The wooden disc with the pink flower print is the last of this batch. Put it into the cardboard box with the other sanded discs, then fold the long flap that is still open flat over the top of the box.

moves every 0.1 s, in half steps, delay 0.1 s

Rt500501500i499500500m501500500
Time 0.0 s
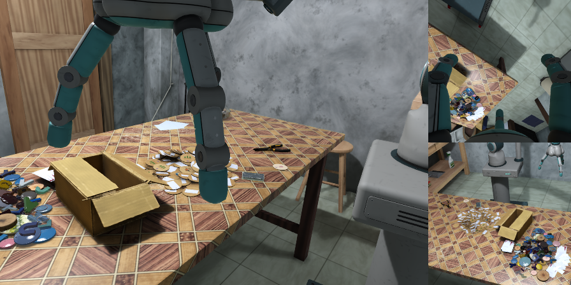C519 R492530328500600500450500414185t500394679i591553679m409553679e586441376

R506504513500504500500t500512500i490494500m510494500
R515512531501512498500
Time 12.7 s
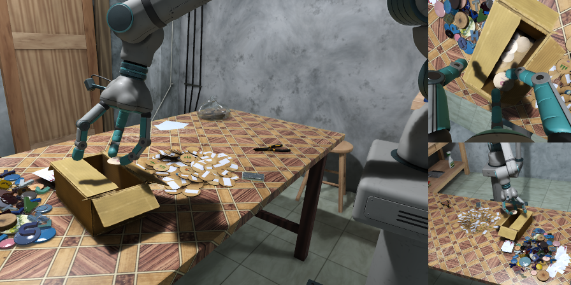C519 R451573420481597482570526566081t500409679i530508678m471506677e558459410

Rt500478490
hold
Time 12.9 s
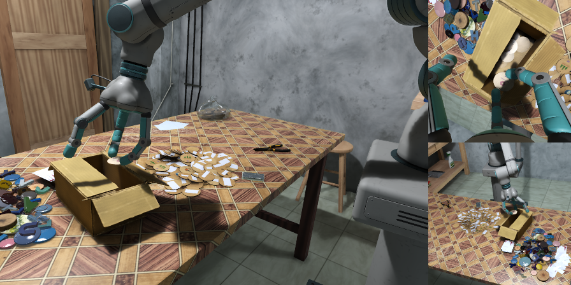C519 R451573420481597482570526566094t500390673i530508678m471506677e558459410

hold
R497514497
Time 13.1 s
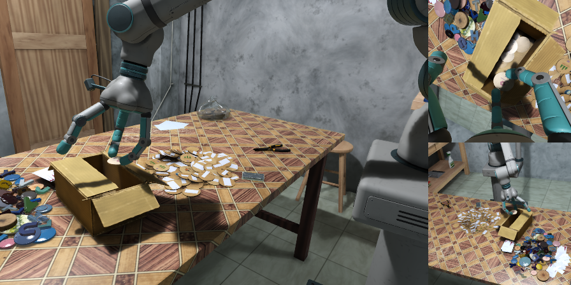C519 R451573420481597482570526566101t500379667i530508678m471506677e558459410

R491526492
R489532491
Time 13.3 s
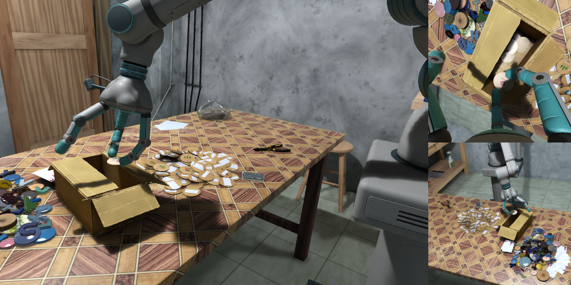C519 R451574420481597482570526566102t500378667i530508678m471506677e558460410

R489526491
R491526490499500502500
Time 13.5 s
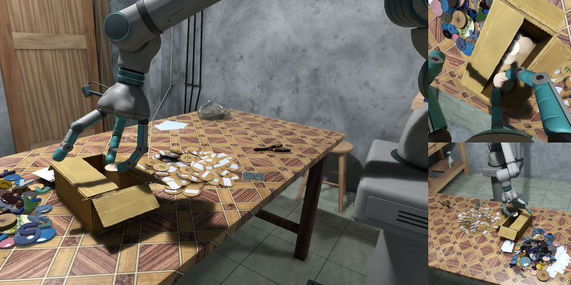C519 R450578419481597482570526566102t500378667i530508678m471506677e556462409

R488522489497500503500
R486526488497500503500
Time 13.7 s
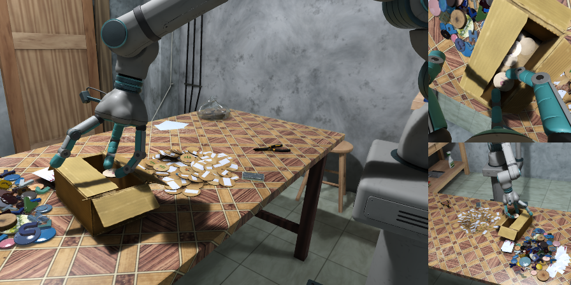C519 R449581418481596482570526566102t500378667i530508678m471506677e555464409

R485530484495500506500
R482532482495500506500
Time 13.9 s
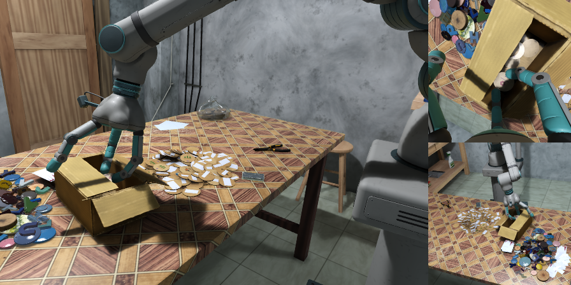C519 R447584416480596481570528566102t500378667i530508678m471506677e553466409

R482536482495500506500
R480538483495500506500
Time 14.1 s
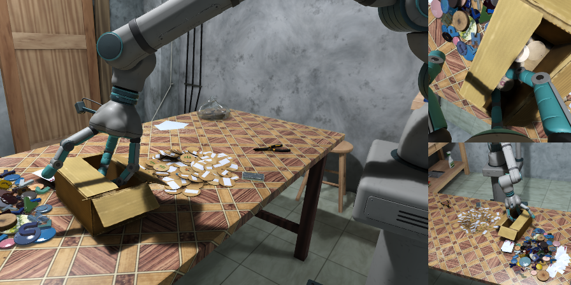C519 R445587414478595479569530565102t500378667i530508678m471506677e551469409

R480538483495500506500
R483532484495500506500
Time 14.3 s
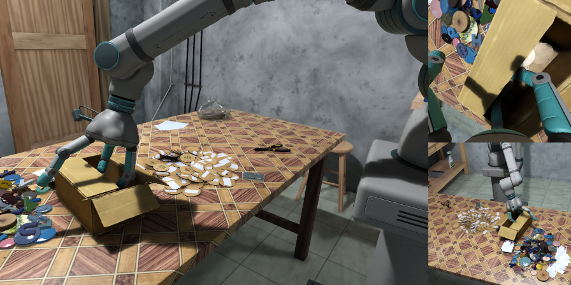C519 R443592412476594477569533565102t500378667i530508678m471506677e550472408

R488524487
R494512493
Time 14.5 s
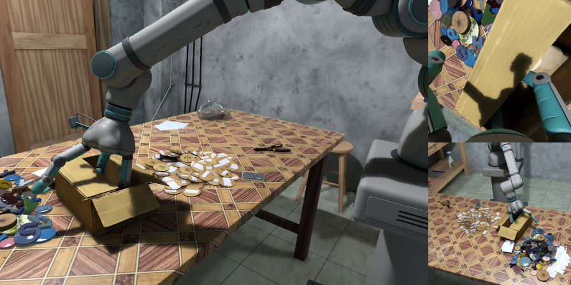C519 R441596410475594476568535564102t500378667i530508678m471506677e548475408

R497502497
hold
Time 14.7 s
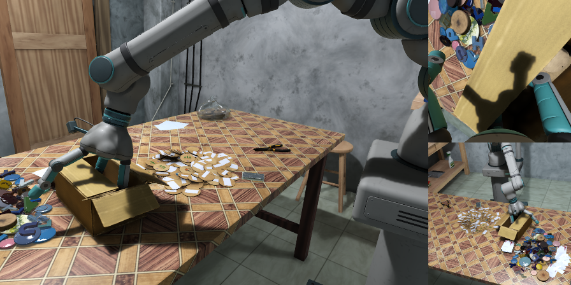C519 R440597409474594476568535564102t500378667i530508678m471506677e547476408

R500500500
hold
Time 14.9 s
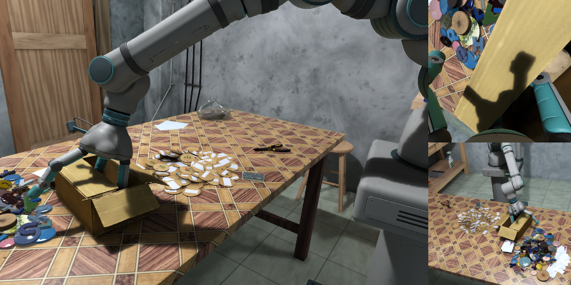C519 R440597409474593475568536564102t500378667i530508678m471506677e547476408

R500504500
R500508500
R502508499
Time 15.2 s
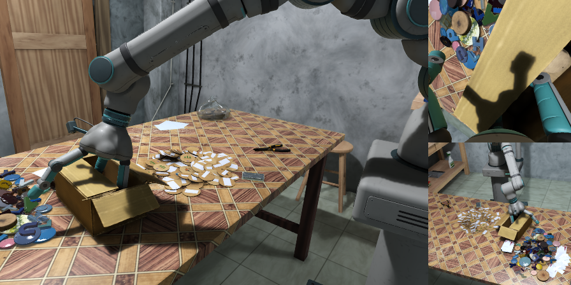C519 R440598409474593475568536564102t500378667i530508678m471506677e547477408

R500508500
R500510500
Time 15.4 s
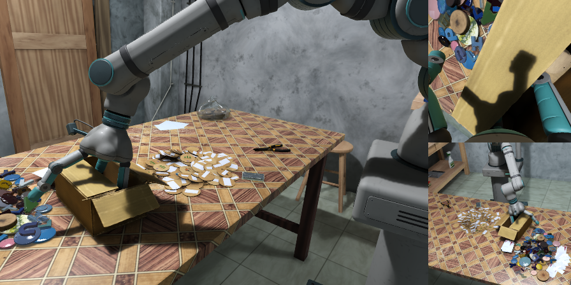C519 R440599409474593475568536564102t500378667i530508678m471506677e547477408

R500500500
R502498499
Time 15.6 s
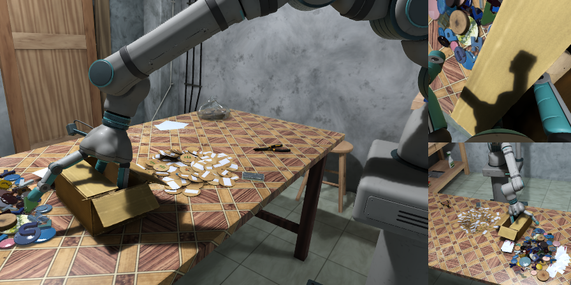C519 R439599409474593476568536564102t500378667i529507677m471506677e547477408

hold
hold
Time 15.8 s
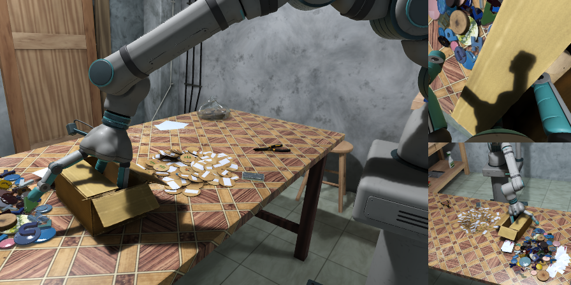C519 R439599409474593476568536564102t500378667i529507677m471506677e547477408

hold
hold
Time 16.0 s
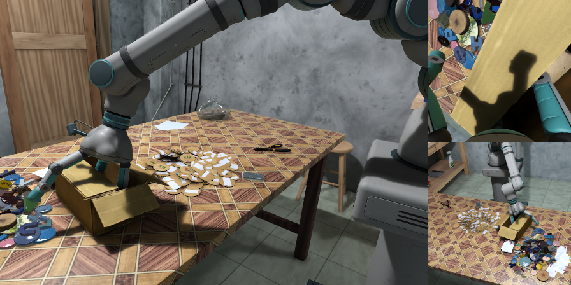C519 R440599409474593476568536564102t500378667i529507677m471506677e547477408

R500496500
hold
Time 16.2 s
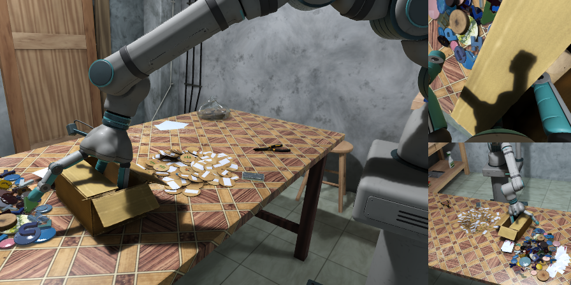C519 R440599409474593475568536564102t500378667i529507677m471506677e547477408

R500496500
hold
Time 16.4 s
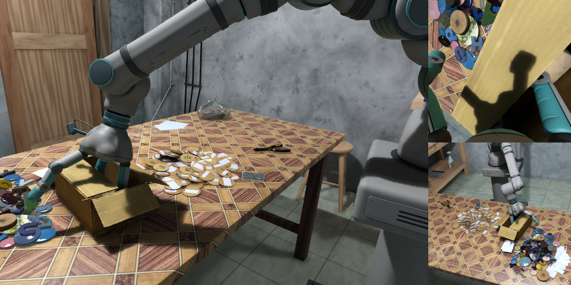C519 R440598409474593475568536564102t500378667i529508677m471506677e547477408

hold
hold
Rt500493497i509505499m491505499
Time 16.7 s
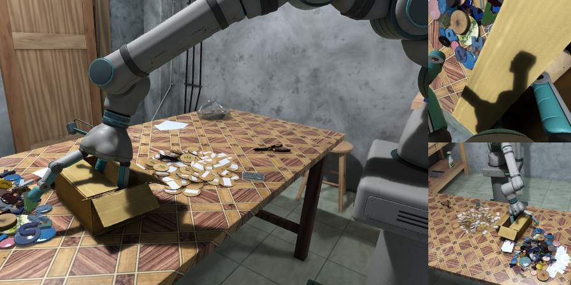C519 R440598409474593475568536564102t500378667i529508677m471506677e547477408

Ri508505498m492505498
Rt500493497m492505498
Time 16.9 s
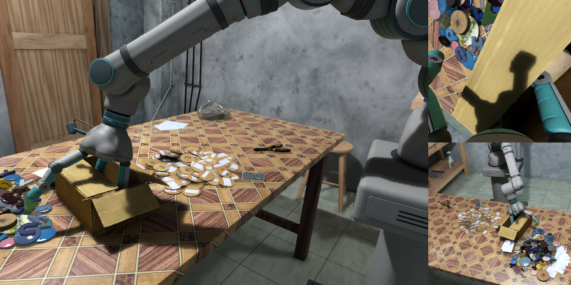C519 R440598409474593475568536564107t500374665i531509676m470508676e547477408

Rt500493496i508507501m491508501
Rt500493496i502507503m497508503
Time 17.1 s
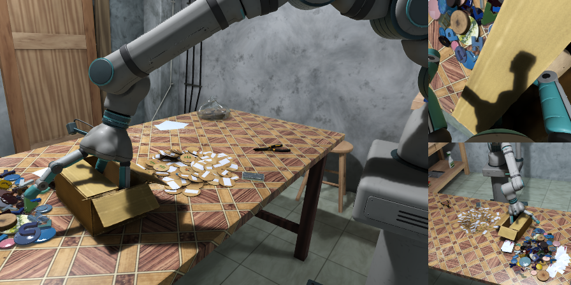C519 R440598409474593475568536564118t500370663i536512675m464511675e547477408

Rt500493496i500506503m501507503
Rt500493495i497506503m503503502
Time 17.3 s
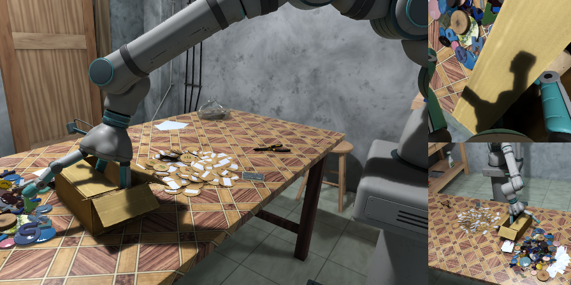C519 R439598409474593476568536564126t500365660i538516677m461517677e547477408

Rt500493495i496506503
Rt500493494i496507503
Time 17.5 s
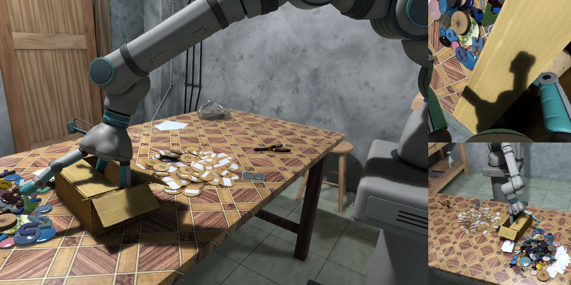C519 R439598409474593476568536564128t500361658i535519678m463519678e547477408

Rt500493494i499506503
R502504499t500493493i504503502
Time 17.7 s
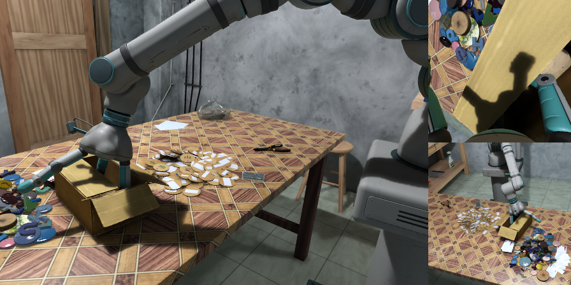C519 R439598409474593476568536564129t500356654i532521679m464519678e547477408

Ri509500501
Rt500498498i512497499
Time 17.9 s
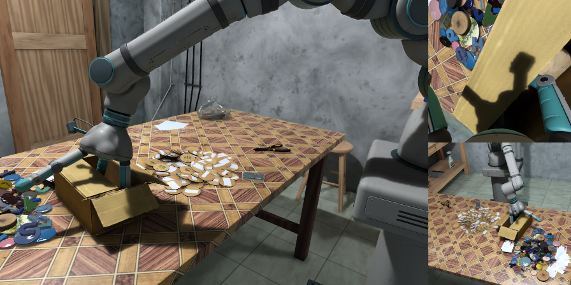C519 R440598409474593476568536564133t500351649i532522680m464519678e547476408

Ri514494498
Ri510494497
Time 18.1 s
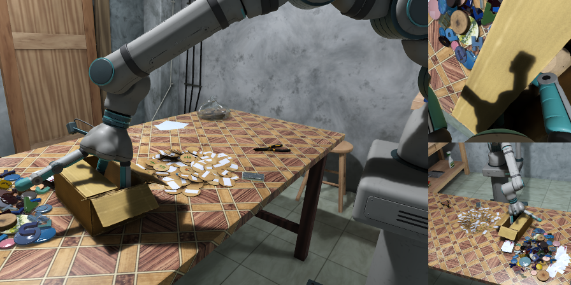C519 R440598409474593476568536564137t500350648i540520679m464519678e547477408

Rt500502501i502496497
Ri494501499
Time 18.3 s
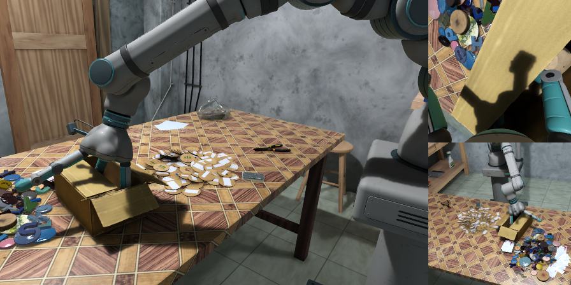C519 R440598409474593476568536564140t500350648i546515677m464519678e547477408

Rt500500499i491504501m500501500
Rt500494494i492504502m501501500
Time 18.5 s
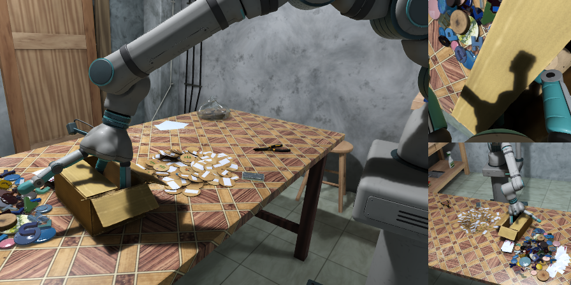C519 R440598409474593476568536564133t500357655i542516677m464519678e547477408

R506488505t500494495i495503502
R512472513502500499500t500494494m501501500
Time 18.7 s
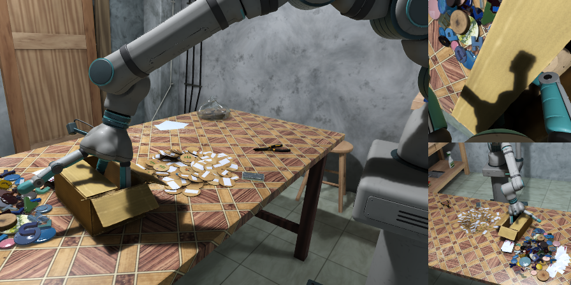C519 R440598409474593475568536564134t500353651i537519678m464520678e547477408

R518456520503500497500t500499499
R526448524506500492500t500501500
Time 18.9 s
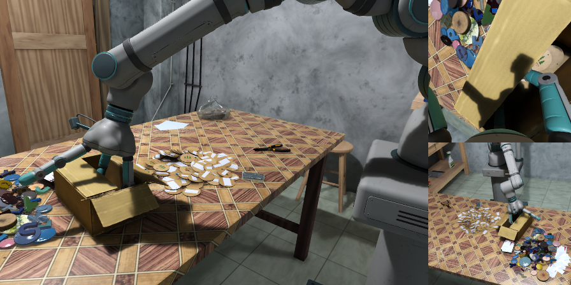C519 R442594411474594476568535565135t500351648i536520679m464520678e548474408

R529442527506500492500t500501501
R532440530506500492500t500499499
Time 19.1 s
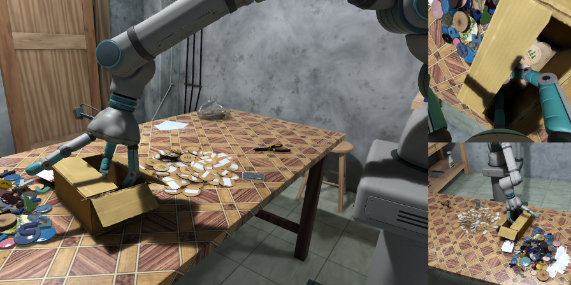C519 R445588414477595478569532565133t500353651i536520679m465520678e551470409

R538440537t500496496
R547442547499500502500
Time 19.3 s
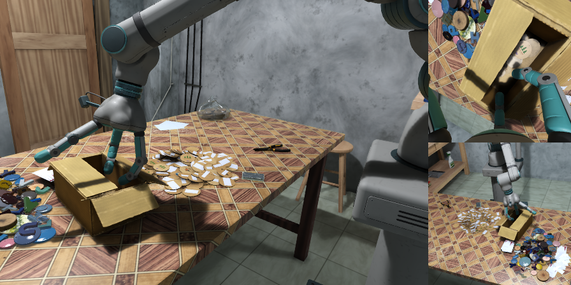C519 R448581418479596480569529566135t500351649i536520679m465520678e554465409

R553464553490500509500t500501501
R555494559484500517500
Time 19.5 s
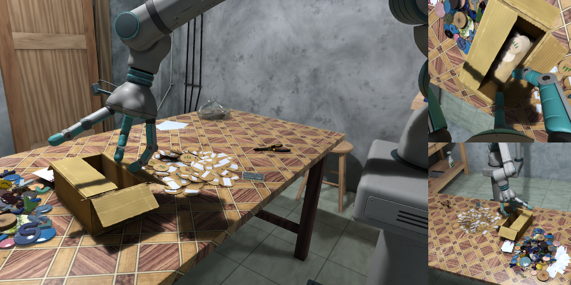C519 R454575423476595479569532565135t500350648i536520679m465520678e559459411

R554528557479500521500t500501501
R551550552478500523500t500499499
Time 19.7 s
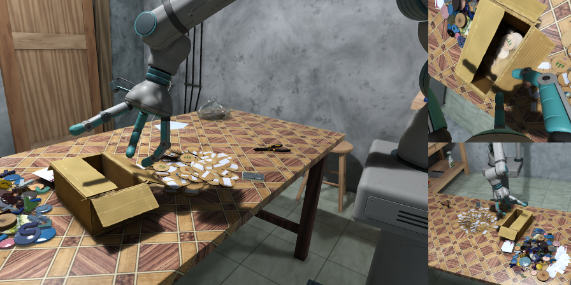C519 R460576429469591472566541563134t500351649i536520679m465520678e564455416

R539562539479500521500
R522562525480498518500
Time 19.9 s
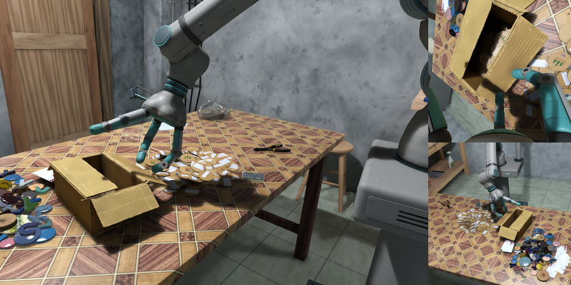C519 R465583434462585465562552559135t500350648i536520679m465520678e566455422

R512562511484498515500t500501501
R503560503486500515500
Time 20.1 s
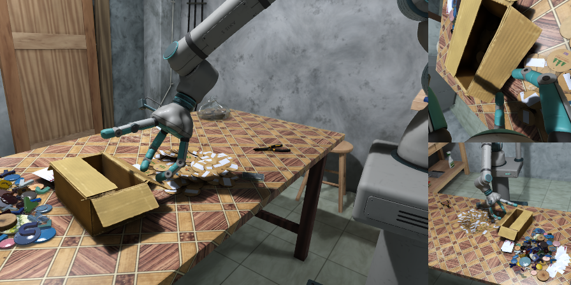C519 R466589436456580459558560555135t500350648i536520679m465520678e565459428

R492544494491500511500
R482526482495500506500t500499500
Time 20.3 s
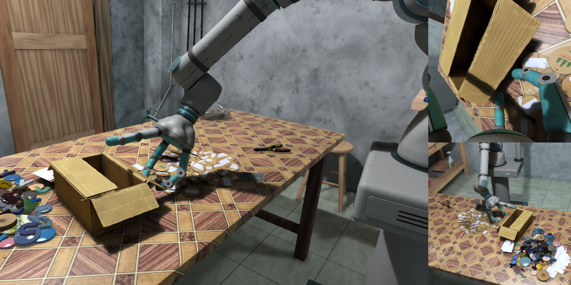C519 R466596436453576455555565552134t500351649i536520679m465520678e563464431

R476510476
R477506478
